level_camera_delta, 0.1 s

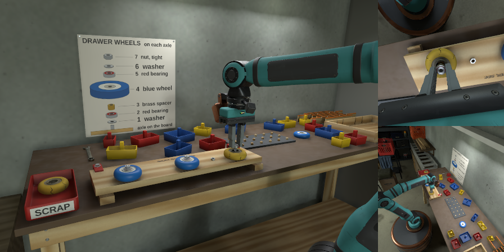R 158 256 815, 0 100 -1, -88 0 -48, 20. Base. Camera 345, 0 24 97, 100 -1 0

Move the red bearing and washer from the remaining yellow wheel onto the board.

R500491499501520500480 B500500500
